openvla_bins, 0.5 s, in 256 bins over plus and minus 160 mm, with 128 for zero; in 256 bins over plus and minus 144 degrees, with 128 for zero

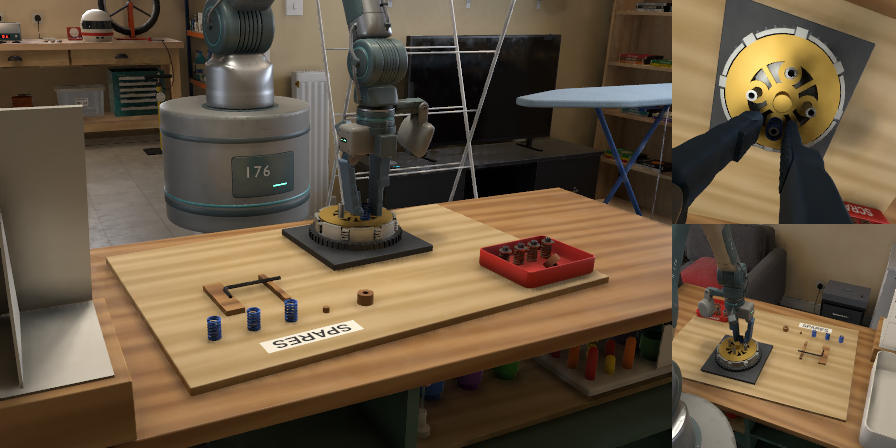R 63 -28 1168, -2 95 31, 87 -14 47, 26. Base. Camera 431, 1 -95 -32

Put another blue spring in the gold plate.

112 105 80 128 128 128 82 128 128 128
